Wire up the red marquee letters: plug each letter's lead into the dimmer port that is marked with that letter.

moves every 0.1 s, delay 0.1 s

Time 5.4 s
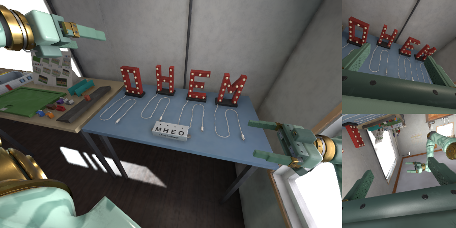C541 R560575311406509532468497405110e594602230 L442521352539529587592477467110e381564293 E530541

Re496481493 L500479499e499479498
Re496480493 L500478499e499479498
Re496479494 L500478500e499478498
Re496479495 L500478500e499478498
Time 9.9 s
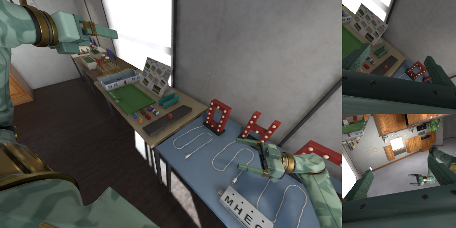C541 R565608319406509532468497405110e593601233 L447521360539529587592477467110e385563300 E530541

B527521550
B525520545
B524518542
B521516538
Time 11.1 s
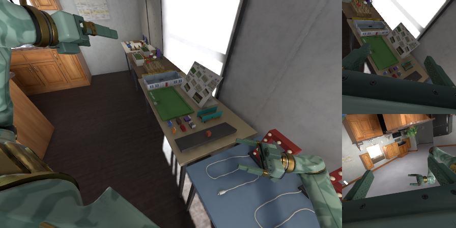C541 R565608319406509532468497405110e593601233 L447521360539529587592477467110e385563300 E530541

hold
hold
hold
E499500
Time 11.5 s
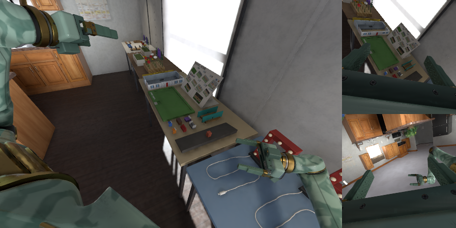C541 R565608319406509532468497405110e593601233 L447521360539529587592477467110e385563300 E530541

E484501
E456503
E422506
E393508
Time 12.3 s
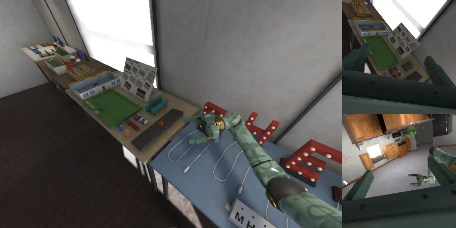C544 R508608340403509477522497403110e577601281 L386520313487529595595477520110e365562229 E499543

hold
hold
hold
hold
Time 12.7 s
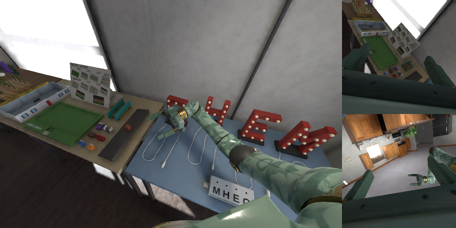C545 R478607338412509453547497412110e561600300 L369520280462529588586477545110e370562193 E483544

hold
hold
hold
R504489500500502500460
R509477501499504499460
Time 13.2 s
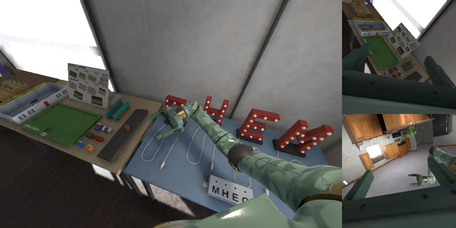C545 R478607338412509452547497412110e560600300 L368520279462529588586477545110e370562192 E483544

R516465503497509497460
R522456505495514497460
R526453506495516497468e519508485
R529455507495516497500e516506488
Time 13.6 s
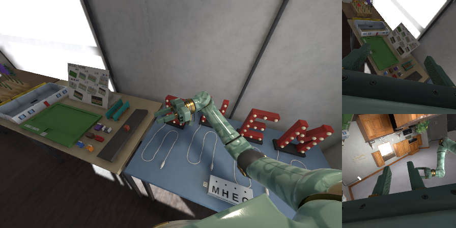C545 R485591340406511467532491406030e568603296 L368520279462529588586477545110e370562192 E483544

R532458508494517497500e517503490
R533463508493516497500e517501492
R529472506495512498500
R522481504497508500500
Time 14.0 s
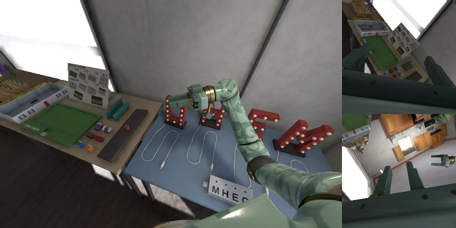C545 R499573343402514489508481402030e575604292 L368520279462529588586477545110e370562192 E483544

R511490503
R503497501
R500499500500500500500
hold
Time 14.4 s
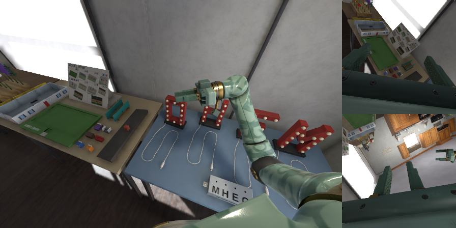C545 R504570344401514494503479402030e579604291 L368520279462529588586477545110e370562192 E483544

hold
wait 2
R500499499
R500498498500500501500e505499499
R500496498500500502500e510497499
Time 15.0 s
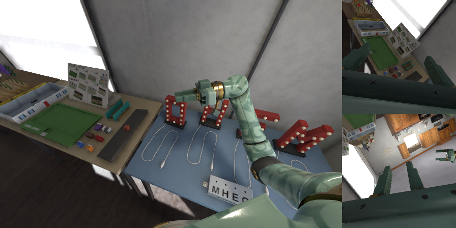C545 R504570344401514494503479402030e579604291 L368520279462529588586477545110e370562192 E483544

R500495497499500503500e512497498
R500494497499500504500e514496497
R500493496498501505500e516495497
R501493496496501506500e519494496
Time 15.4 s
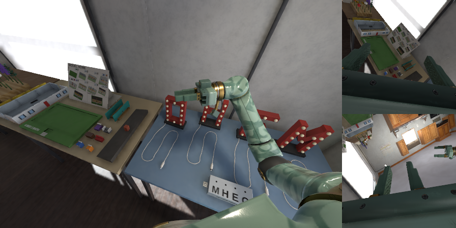C545 R503567343401509494504478402030e584602291 L368520279462529588586477545110e370562192 E483544

R501492496495501506500e521492496
R501491496494502507500e523490496
R501492497491503508500e525489494
R503493498488504508500e527487494
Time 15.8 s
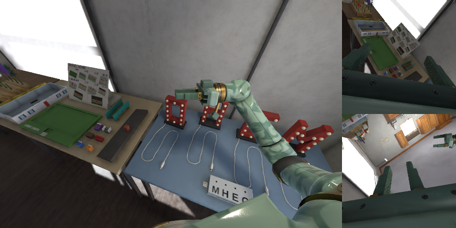C545 R504564341400499497503470405030e593598289 L368520279462529588586477545110e370562192 E483544

R504494501486505508500e528484493
R506498504482507508500e528481493
R508502508479509507500e528479492
R510508513476512506500e528477492
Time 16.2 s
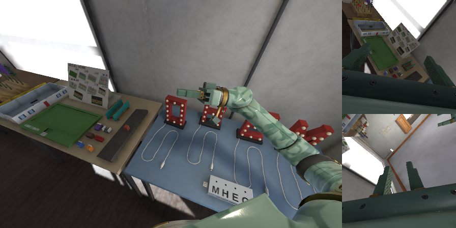C545 R506562343401488508500448415030e605591287 L368520279462529588586477545110e370561192 E483544

R514514518473515505500e527474492
R519522523469517504500e525472493
R524530527466520503500e522471494
R529536530462524503500e519473495
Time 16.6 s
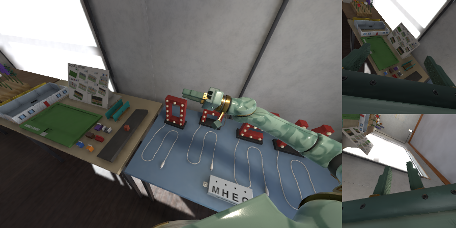C545 R513570351407491535488417446030e617580284 L368520279462529588586477545110e370562192 E483544

R534539530460526505500e515475497
R538540529459528508500e511479499
R542541527456531511500e507483500
R542540522455533515500e504488502
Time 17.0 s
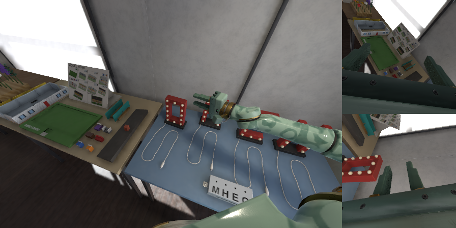C545 R528588364428516567488401511030e623569282 L368520279462529588586477545110e370561192 E483544

R540538516456535518500e501493504
R537538509457536520500e499497505
R532536501458537520500e497499506
R527534492459537520500e496501506
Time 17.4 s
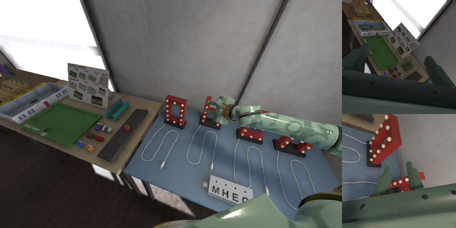C545 R545605370458550576535431564030e624566283 L368520279462529588586477545110e370561192 E483544

R521531483461536519500e496502506
R516528476462536517500e495503507
R510521472464534514500
R504515469465532512500
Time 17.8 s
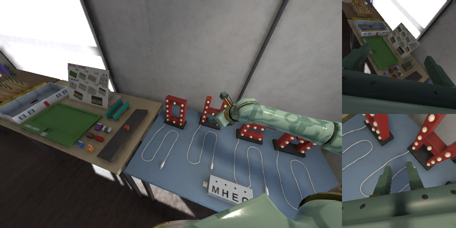C545 R554619362476580555582486556030e623566285 L368520279462529588586477545110e370562192 E483544

R500510467467530510500
R497505466469528508500
R495499467471525505500e493504509
R494494469473521503500e492505509
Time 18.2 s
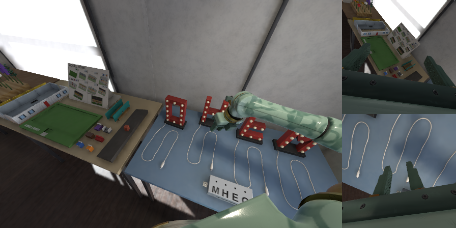C545 R554623347481596520598516514030e620567289 L368520279462529588586477545110e370562192 E483544

R494492470476518502500e493504508
R495489473478515500500e494502508
R496488475480513498500e494502508
R497487478483510498500e494501507
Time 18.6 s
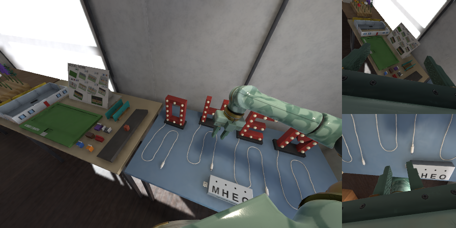C545 R553619335482598491597516482030e618568292 L368520279462529588586477545110e370562192 E483544

R498488482485508498500e495501506
R499488485487507497500e495500506
R499489487489505497500e496500505
R500490489491503498500e497500504
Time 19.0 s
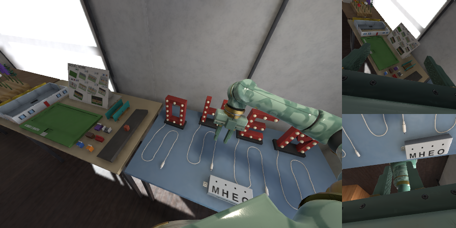C545 R552614327484595472594507468030e616568294 L368520279462529588586477545110e370562192 E483544

R500492491493502498500e498501503
R500494494495502498500e498500503
R500496496497501499500e499499502
R500497498498501499500e499500501
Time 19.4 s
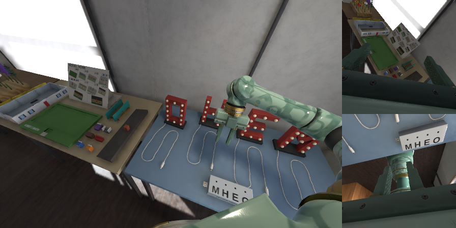C545 R552611323485592464593501464030e615568296 L368520279462529588586477545110e370562192 E483544

hold
hold
hold
R503508503498500501500
R505518507496499502500
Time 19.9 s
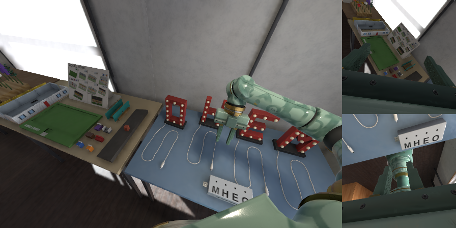C545 R552610323486592463593500464030e615568296 L368520279462529588586477545110e370562192 E483544

R507530511494499503500
R508538513493499503500
R509542513493499502500e483525501
R509544512494499502500e480527501
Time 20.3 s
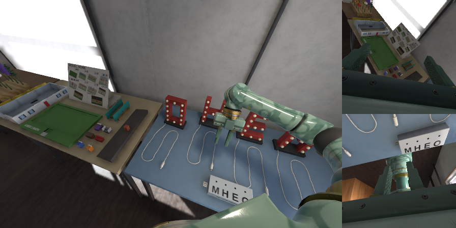C545 R555622327482587454594500465030e611574296 L368520279462529588586477545110e370562192 E483544

R507544510495499502500e478526501
R506544508495499502500
R504546505495499502500
R503545502496499501500
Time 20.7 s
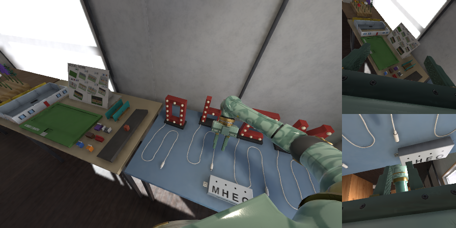C545 R558642332480581445594500466030e601585298 L368520279462529588586477545110e370561192 E483544

R501536499
R500525498500500500500
R500514498
hold
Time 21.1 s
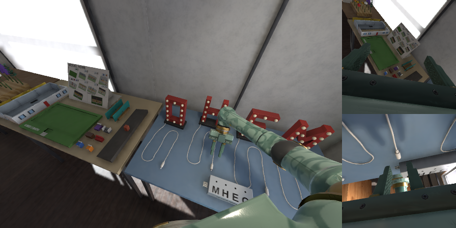C545 R559657332479578441594500467030e592592298 L368520279462529588586477545110e370561192 E483544

hold
hold
hold
hold
R497505493500501500500
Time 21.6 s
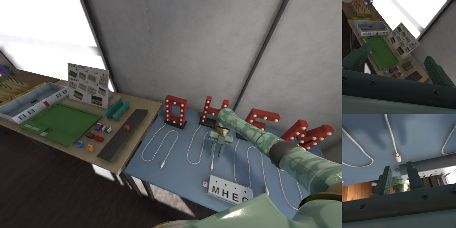C545 R559659332479579442594500467030e591592298 L368520279462529588586477545110e370561192 E483544

R494511487500503500500
R492517483500503500500e500512485
R493520483500503500500
R495519487
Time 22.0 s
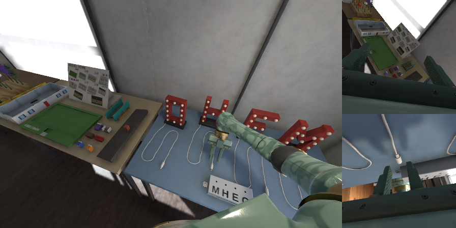C545 R557663327478579442593500464030e592595294 L368520279462529588586477545110e370561192 E483544

R497514493
R498509497
R500505499
R500502500
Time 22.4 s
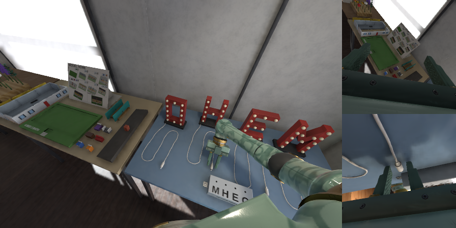C545 R555670323477579443593500462030e590599291 L368520279462529588586477545110e370561192 E483544

hold
hold
R500501500
R500502500
hold
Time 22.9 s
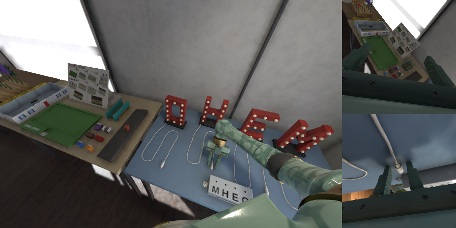C545 R555670323477579443593500462030e589599292 L368520279462529588586477545110e370562192 E483544

R500503500
hold
R500503500501500500500
hold
hold
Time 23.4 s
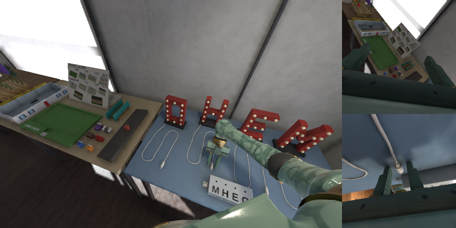C545 R555670324477579443593500462031e589599292 L368520279462529588586477545110e370562193 E483544

R500501500500500500469
R500500500
hold
hold
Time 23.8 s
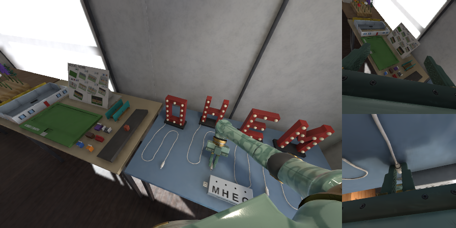C545 R555670323477579443593500462011e589599291 L368520279462529588586477545110e370561192 E483544

hold
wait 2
R500489500501500500500
R500478500503499499500
R501471499508497497500
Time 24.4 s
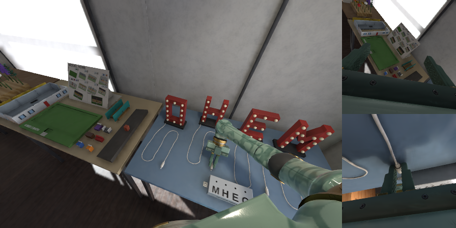C545 R555669323477579443593500462011e591598291 L368520279462529588586477545110e370561192 E483544

R500468497512495495500
R500470496514494495500e525489488
R501476494515493495500
R502482493516493495500
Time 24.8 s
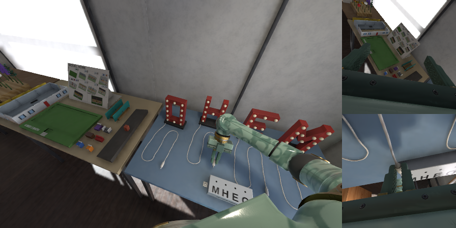C545 R555656323486589457595500469011e602593287 L368520279462529588586477545110e370562192 E483544

R503487491516494496500
R504492490515494496500
R504495489516494496500
R504497489516494497500
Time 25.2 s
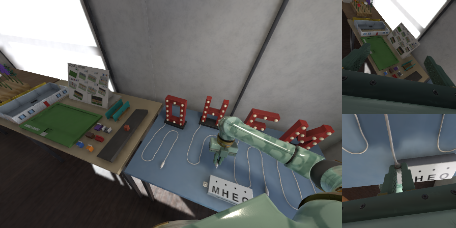C545 R556650319495598479598500478011e611589280 L368520279462529588586477545110e370561192 E483544

R504497489516494498500e514496477
R504497488516494498500e513496476
R504497488517494498500
R504497488517494498500
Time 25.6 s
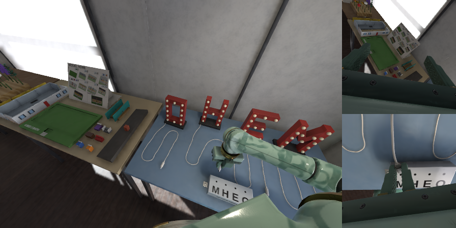C545 R558648314500600503599500487011e617587271 L368520279462529588586477545110e370561192 E483544

R505497488517493498500
R505497488517494499500
R505498488517494500500
R505498488517494500500
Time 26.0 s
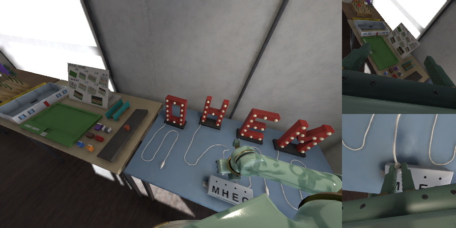C545 R560647309501596529600500497011e624582261 L368520279462529588586477545110e370561192 E483544

R505498488517494500500
R505498488517494500500
R505498489517494501500
R504498491517494501500
